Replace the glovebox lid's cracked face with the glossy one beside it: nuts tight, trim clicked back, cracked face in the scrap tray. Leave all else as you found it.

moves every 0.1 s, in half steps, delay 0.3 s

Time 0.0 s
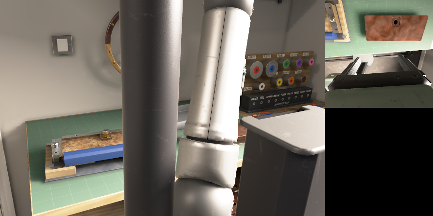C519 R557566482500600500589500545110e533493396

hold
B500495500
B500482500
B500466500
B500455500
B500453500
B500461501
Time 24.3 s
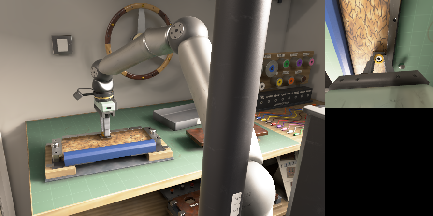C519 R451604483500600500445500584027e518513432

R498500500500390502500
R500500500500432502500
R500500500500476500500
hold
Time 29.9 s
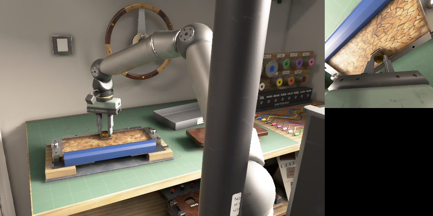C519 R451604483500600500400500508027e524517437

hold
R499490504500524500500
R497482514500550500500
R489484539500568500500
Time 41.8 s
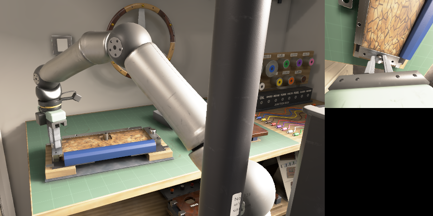C519 R414605460500600500576500435022e483516410

R500500500500382500500
R500500500498384500500
R500500500498384500500
R500500500500384500500
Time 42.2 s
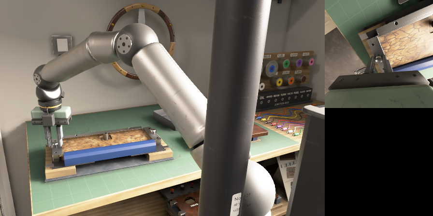C519 R414605460500600501598500520022e488517416

R500500500500382500500
R500500500500382500500
R500500500500384500500
R500500500500384500500
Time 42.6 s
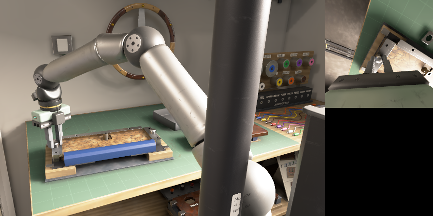C519 R414605460500600500546500589022e491519421

R500500500500382500500
R500500500500382500500
R500500500500384500500e516518528
R500500500500384500500
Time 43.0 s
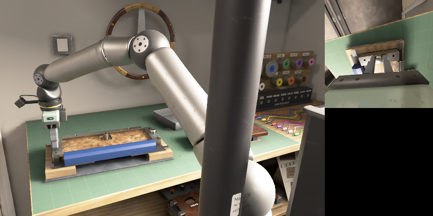C519 R414605460500600500460500592022e494521426

R500500500500384500500
R500500500500382500500
R500498500498390500500
R500498500498434500500
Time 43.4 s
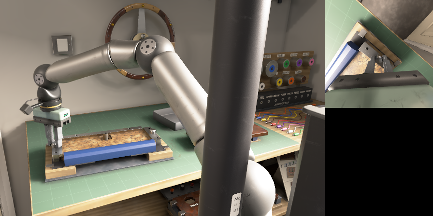C519 R414605460500600500403500526022e497525432

R500500500500478500500
hold
hold
R500500500500502500510
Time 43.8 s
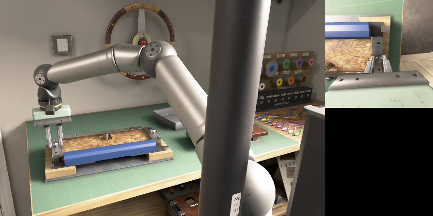C519 R414605460500600500411500454022e499528436

R500500500500512500500
R500500500500552500500
R500500500500596500500
R500498500500614500500e492484482
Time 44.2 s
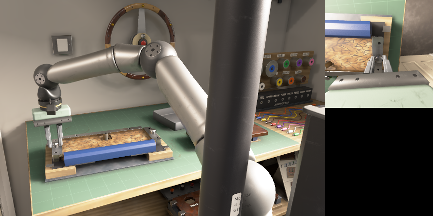C519 R414605460500600500412500453032e499528436

R500500500500616500500
R500500500500618500500
R500500500500618500500
R500500500500618500500
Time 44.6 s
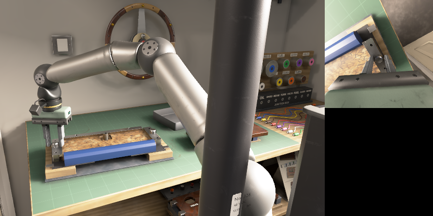C519 R414605460500600500401500512032e498525433

R500500500500616500500
R500498500500616500500
R500500500500618500500
R500500500500618500500e488492481
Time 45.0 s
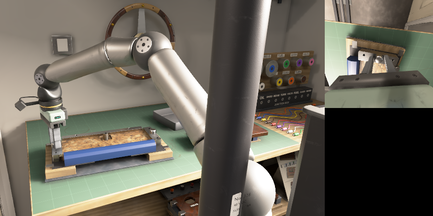C519 R414605460500600500448500586032e495521427

R500500498498616500500
R500500500498616500500
R498500500500616500500
R500500500500618500500
